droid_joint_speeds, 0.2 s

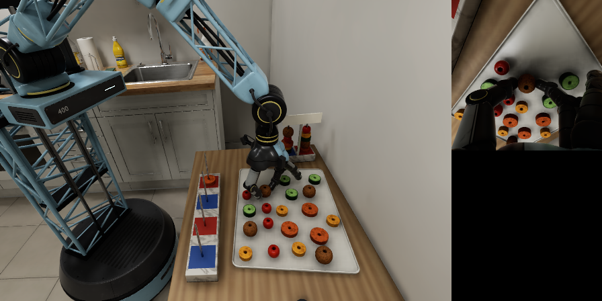R joints 8 58 15 86 -20 39 -40, 813 18 34, -1 0 -100, 56 83 0, 31, tips 0 -28 176, 30 117 163, 0 26 178, -30 116 164. Torso joints 579. Camera 922 -511 546, -33 76 -56, 93 35 -7

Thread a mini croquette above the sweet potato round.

[0.01, -0.27, -0.03, 0.20, 0.12, 0.05, 0.21, 0.89, 0.000, 0.000, 0.000, 0.000, -0.023, 0.020, 0.000, 0.000, 0.000, 0.000, -0.027, 0.016, 0.000]
